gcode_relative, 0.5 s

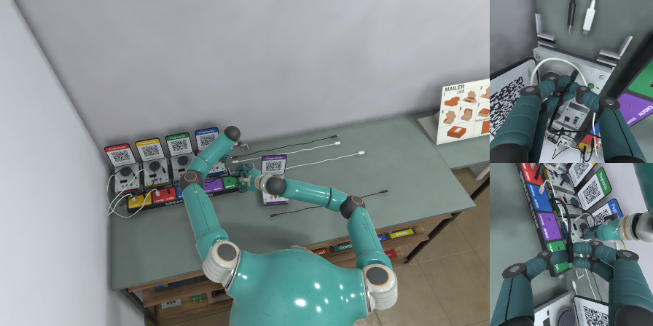R 492 271 187, 45 71 -54, 76 1 65, 5, tips 0 -13 130, 12 9 131, -12 9 131. L 655 392 86, 15 34 -93, -83 -47 -31, 0, tips 0 4 144, 12 -9 147, -12 -1 145. Base. Camera -308 91 1388, 58 11 -80, 17 -99 -1

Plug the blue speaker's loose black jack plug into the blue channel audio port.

T1 G91 G1 X0.0 Y0.0 Z0.0 A0.0 B0.0 C0.0 S0.0
T2 G91 G1 X-1.4 Y0.0 Z-10.0 A0.0 B0.0 C0.0 S0.2
